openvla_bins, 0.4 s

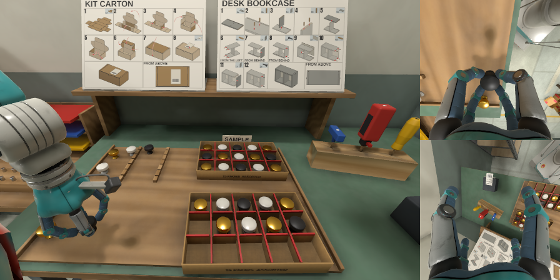R 287 -255 99, 42 78 47, -72 -3 69, 126, tips 0 -73 123, 72 0 123, 0 72 123, -72 0 123. L -248 166 347, 1 84 54, 71 37 -60, 30, tips 0 22 123, 21 0 123, 0 -21 123, -21 0 123. Base. Head 37 32. Camera 406, 0 -85 -53

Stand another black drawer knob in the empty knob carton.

128 128 128 128 128 128 255 128 128 128 128 128 128 128 128 128 128 128 128 185 121 132 128 128 128 30 128 128 128 128 128 128 128 128 128 128 128 128 128 128 128 128 128
